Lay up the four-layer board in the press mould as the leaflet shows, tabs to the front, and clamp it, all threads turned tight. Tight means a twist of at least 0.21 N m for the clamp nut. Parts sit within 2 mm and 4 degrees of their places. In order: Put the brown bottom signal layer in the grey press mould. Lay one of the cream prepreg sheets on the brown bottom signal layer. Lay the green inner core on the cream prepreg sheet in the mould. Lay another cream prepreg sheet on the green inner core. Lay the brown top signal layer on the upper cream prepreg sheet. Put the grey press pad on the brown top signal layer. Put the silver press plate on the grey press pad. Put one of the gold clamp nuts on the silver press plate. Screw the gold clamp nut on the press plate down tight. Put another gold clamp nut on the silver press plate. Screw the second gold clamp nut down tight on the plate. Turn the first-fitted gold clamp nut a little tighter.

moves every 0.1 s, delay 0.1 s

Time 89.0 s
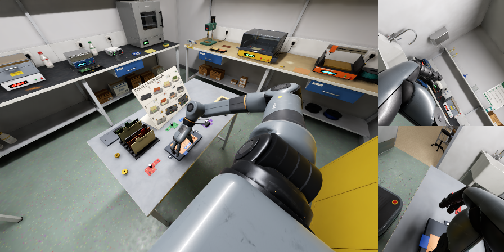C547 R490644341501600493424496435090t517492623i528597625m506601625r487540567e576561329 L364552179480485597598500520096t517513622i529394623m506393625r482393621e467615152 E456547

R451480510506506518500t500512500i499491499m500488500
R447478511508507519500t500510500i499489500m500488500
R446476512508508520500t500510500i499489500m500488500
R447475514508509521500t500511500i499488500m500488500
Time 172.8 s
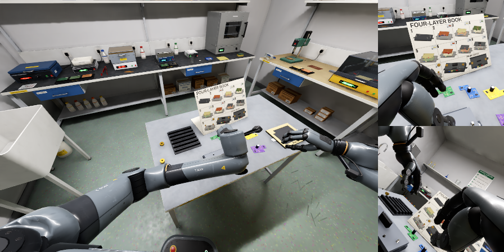C544 R611612332448576540440435546015t517531624i525562624m506562624r487540567e629564226 L552616344551583522540500408046t517485623i526422625m506422625r487460567e456605285 E503545

R500481500e500481501 L500480500e501480500
R500482500e500481501 L500481500e500480500
R500480500e500480501 L500480500e500480500
R499479500e500480500 L499480500e500480500
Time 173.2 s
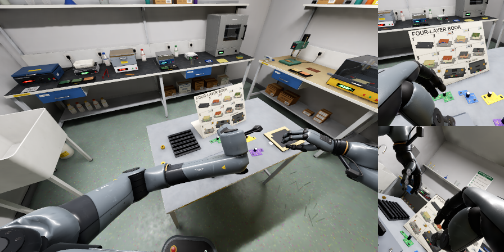C544 R611612332448576540440434546015t517531624i525562624m506562624r487540567e629564226 L552616343551583522540500408046t517485623i526422625m506422625r487460567e456605284 E503545

R499480500e500480500 L499480500e500480500
R500481500e500481501 L500481499e500480500
R500483500e500483501 L500484500e500481499
R500490499e499488501 L500490500e499484499
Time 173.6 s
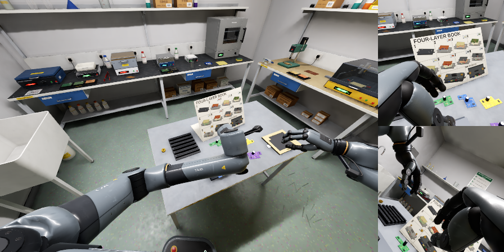C544 R611612333448576540440434546015t517531624i525562624m506562624r487540567e629564226 L552617343551583522540500408046t517485623i526422625m506422625r487460567e456606284 E503545

L500496500
R500499500
hold
hold
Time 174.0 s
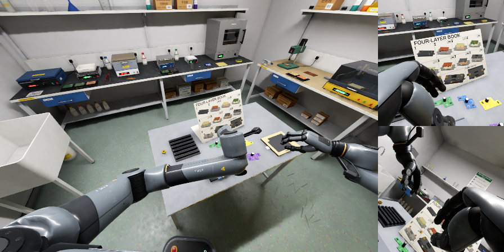C544 R611614332448575540440434546015t517531624i525562624m506562624r487540567e628565226 L552618343551583522540500408046t517485623i526422625m506422625r487460567e456606284 E503545

hold
B500500503
B500500514
B500500532
R498500502 L498500501 B500500547
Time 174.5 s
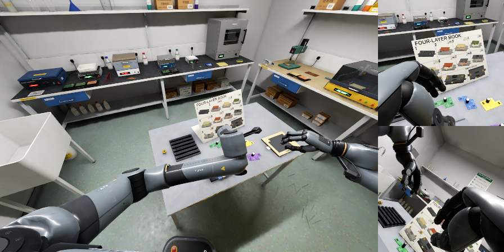C544 R611614333448575540440434546015t517531624i525562624m506562624r487540567e628565229 L552618344551583522540500408046t517485623i526422625m506422625r487460567e454606284 E503545

R496500503500499500500 B500500553
B500500546
B500500530
R502499497
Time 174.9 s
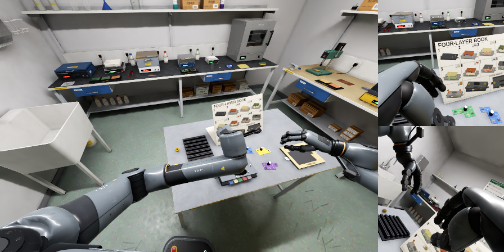C544 R611614333448575540440434545015t517531624i525562624m506562624r487540567e629566227 L552618343551583522540500408046t517485623i526422625m506422625r487460567e456606283 E503545

R504499496
L503499497
hold
hold
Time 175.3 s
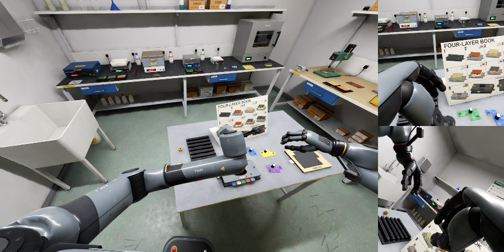C544 R611614333448575540440434545015t517531624i525562624m506562624r487540567e628566227 L552618344551583522540500408046t517485623i526422625m506422625r487460567e455606285 E503545

hold
hold
hold
hold
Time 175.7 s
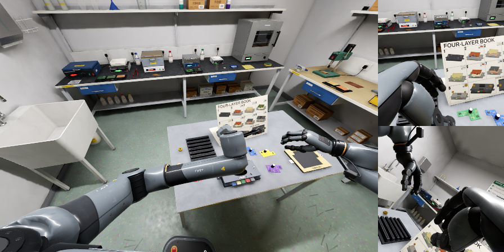C544 R611614332448575540440434545015t517531624i525562624m506562624r487540567e629566227 L552618343551583522540500408046t517485623i526422625m506422625r487460567e456606284 E503545

hold
R487505504499500500500t500496500i500504501m500504501 L486503507500502499500e481496507
R473511509498500500500t500491500i501510501m500510501 L471506513499504498500e464495509
R460516514496501500500t500486500i501515500m500515500 L457508519498505497500e457504497
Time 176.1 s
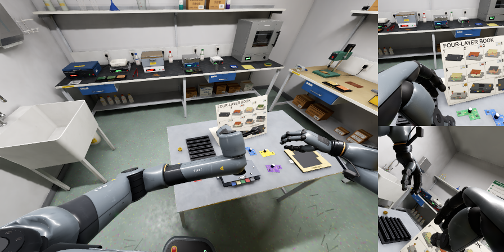C544 R607616334447576539440435546018t517529624i525564625m506564624r487540567e627567228 L548619345552583521538500407046t517485623i526422625m506422625r487460567e447605286 E503545

R451519517495501500500t500488500m500512500 L447511522499506497500
R447520518495502500500 L443513521500506497500
R446521518495503499500 L441513518501506498500e445499483
R445522517495504498500 L440515513503505499500e445496479
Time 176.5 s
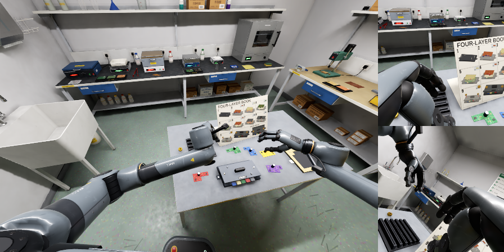C544 R586624341448578534441438552044t517516624i526577625m506577625r487540567e626575233 L526623354557581515529498404046t517485623i526422625m506422625r487460567e425607280 E503545

R445522517494504498500 L441516509505504499500e449494474
R444522518494505497500 L439517504506504501500e451492469
R445522518494506496500 L439516500507504502500e454489467
R445522518493507495500 L439515497508504503500e457487464
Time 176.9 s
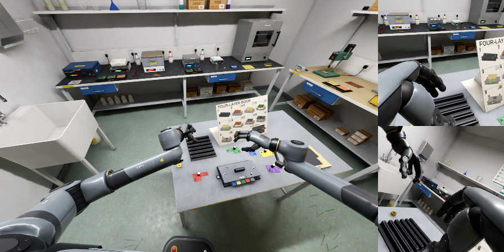C544 R562634349453583529443446561045t517516624i526578625m506578625r487540567e622582243 L499630357558580518522505403046t517485623i526422625m506422625r487460567e404603267 E503545

R446521518493508495500 L441514494509504504500e462485462
R445521518492509494500 L440514490510504505500e466484459
R445522518492510494500 L441513487511504506500e472484457
R445521519492511493500 L441512485511504507500e478486455
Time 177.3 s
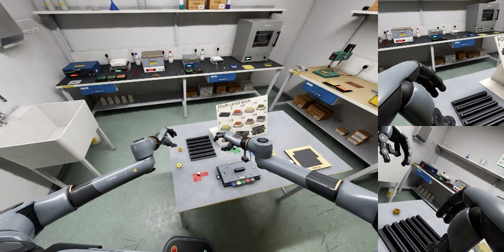C544 R538645357463590524447459574045t517516624i526578625m506578625r487540567e614582262 L472636353553581526515521403046t517485623i526422625m506422625r487460567e388596249 E503545

R445521519491511492500 L442511483511505508500
R446521519491512491500 L442510479513506510500
R447521519491513490500 L443508477514507511500
R446521519491514489500 L444508473515508513500
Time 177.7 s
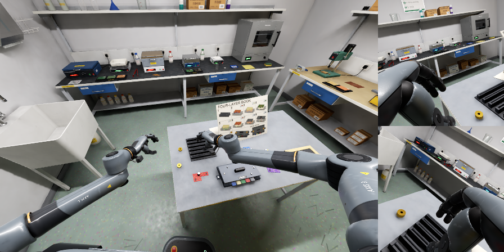C544 R514655364476596515457476587045t517516624i526578625m506578625r487540567e595574288 L447640345545582536501540408046t517485623i526422625m506422625r487460567e385593226 E503545

R447521519491514488500 L446509470516509514500
R449522518491513489500 L448509468517510515500
R453523517492511491500 L453509469517510515500
R467522511495508494500 L463507474514509512500
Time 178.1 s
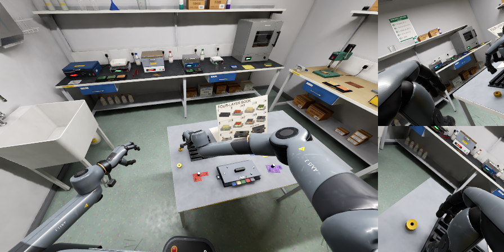C544 R491666372494600503473495596045t517516624i526578625m506578625r487540567e561575300 L424643332533580550477559422046t517485623i526422625m506422625r487460567e395599204 E503545

R482519505498505496500 L475505482509506508500
R494512503 L488503491505503505500
R500504501500501500500
hold
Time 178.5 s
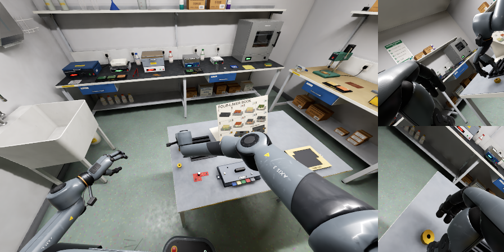C544 R485672374499600500479500598045t517516624i526578625m506578625r487540567e551579298 L415645326529577557464564432046t517485623i526422625m506422625r487460567e399600200 E503545

hold
R499500500
hold
R499504499t500502500m500499500
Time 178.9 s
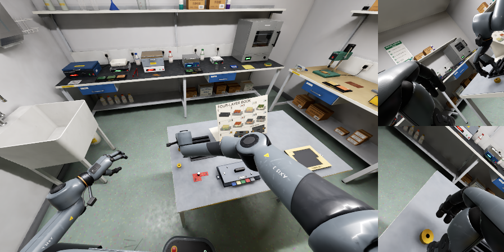C544 R484672374499600500479500598045t517516624i526578625m506578625r487540567e550579298 L415645326529577557464564432046t517485623i526422625m506422625r487460567e398600200 E503545

R499511499t501509499i500497500m500496499r500500499
R498516499t500503500i500498500m500498500r500500501
R499517499t500506499i500497499m500497499r500500499
R499516499t501512498i499493499m500494499r500500498
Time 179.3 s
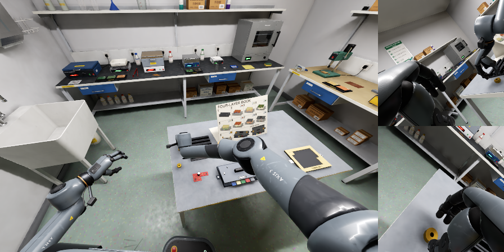C544 R484678374499600500479500598038t517521623i526576625m506575624r487540567e546584295 L415645326529577557464564432046t517485623i526422625m506422625r487460567e398600200 E503545

R499514500t500501500i500499500m500499500r500501500
R500510500500500500500t500496501i500500501r500500501
hold
R500501500
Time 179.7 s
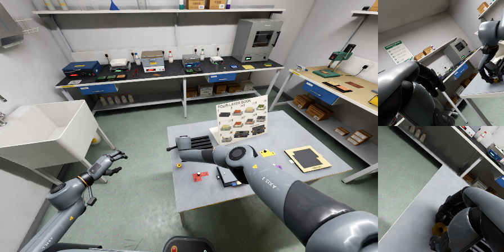C544 R484683373499600499479500598034t517523623i526574625m506573624r487541566e543588293 L415645326529577557464564432046t517485623i526422625m506422625r487460567e398600200 E503545

Rt500498500
R500500500
Rt500506500i499494500m500496501
Rt500506500m500496500
Ri499494500m500495500
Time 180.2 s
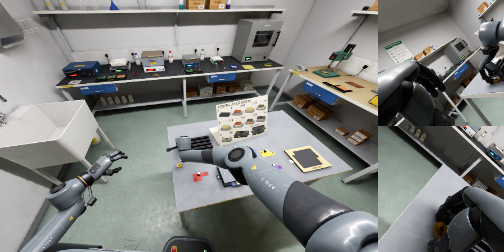C544 R484683373499600499479500598033t517522624i526571625m506572625r487540567e542588292 L415645326529577557464564432046t517485623i526422625m506422625r487460567e398600200 E503545

Rt500505500i499494500m500494500
Rt500504500i499494500m500495500
Rt500504500i499494500m500495500
Rt500500499i499494500m500499500
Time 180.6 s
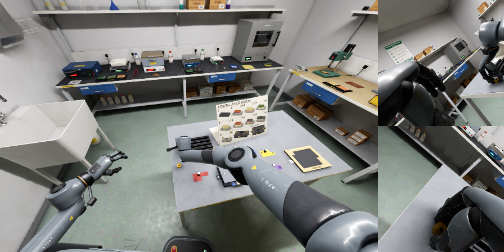C544 R484683373499600499479500598021t517527624i525564625m506567625r487540567e542588292 L415645326529577557464564432046t517485623i526422625m506422625r487460567e398600200 E503545

Rt500507499i500496499m500497499
Rt502520493i499491496m500491496r500500498
Rt503532488i499486494m500486494r500500497
Rt503525491i499489495m500489495
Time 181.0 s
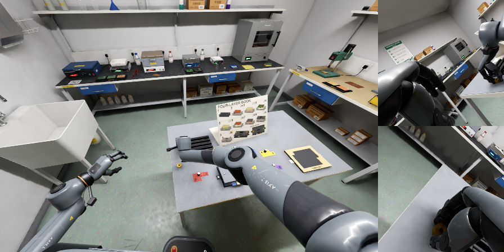C544 R484683373499600499479500598017t517529623i525562625m506565624r487540566e542588292 L415645326529577557464564432046t517485623i526422625m506422625r487460567e398600200 E503545

Ri499487496m500487495r500500497
Rt503524492r500500497
Rt503525491i499487496
Rt503526490m500486494r500500497
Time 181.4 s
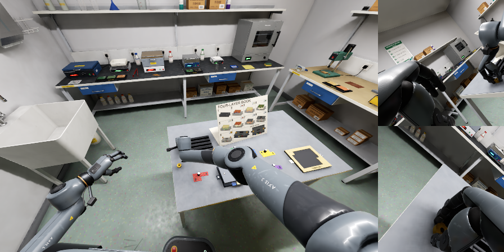C544 R484683373499600499479500598017t517530623i525561625m506565624r487540562e542588292 L415645326529577557464564432046t517485623i526422625m506422625r487460567e398600200 E503545

Ri499487495
R500495500t504527490i499486495r500500497e503493505
R500487500m500485494r500501497e510485511
R504476500500502500500t504528489
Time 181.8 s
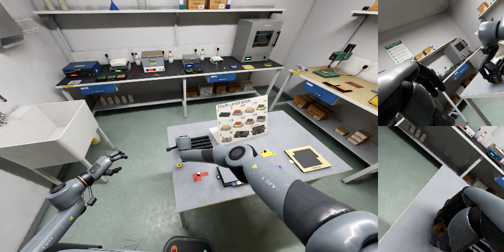C544 R484680373499600500479500598016t517530623i525561625m506565624r487541558e544585295 L415645326529577557464564432046t517485623i526422625m506422625r487460567e398600200 E503545

R510466497499504500500t504529488i499485494
R525466492499512500500t504532487i499484494m500484493r500501499
R545479485500522500500t504532486i499483493m500483492e545480507
R558490481500529501500r500501499e547488500
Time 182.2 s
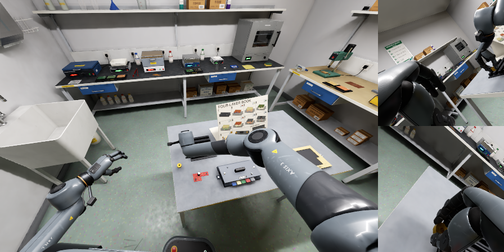C544 R495668370499600500497500600016t517530623i525561625m506565624r487542557e561575300 L415645326529577557464564432046t517485623i526422625m506422625r487460567e398600200 E503545

R562495480499532501500e543493496
R562497480499532500500e538496493
R562498480499532499500e535497491
R562498480499532499500e533497489
